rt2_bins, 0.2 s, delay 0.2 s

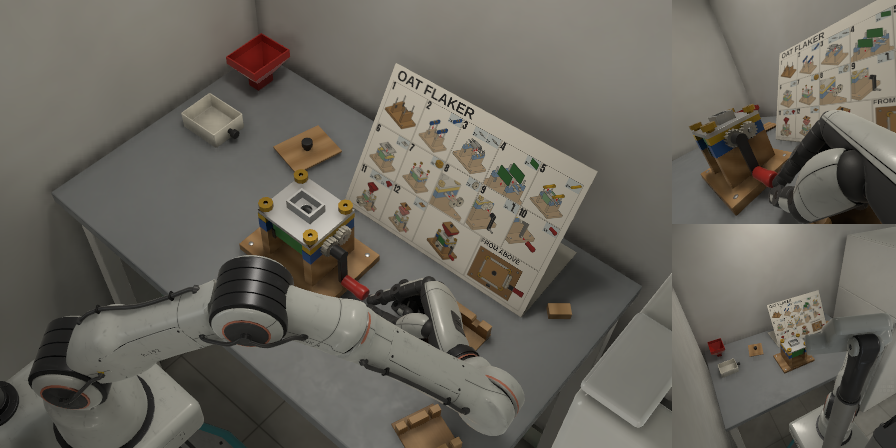R 501 -231 892, -22 84 -50, 90 37 23, 0, tips 21 56 177, 24 75 179, 9 62 105, -14 57 94, -30 56 84. Base. Camera -110 -724 2101, 45 43 -78, 67 -74 -2

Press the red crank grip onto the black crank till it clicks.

0 128 128 128 128 128 128 255 129 129 128 128 128 128 128 128 126 128 128 126 128 128 126 128 128 128
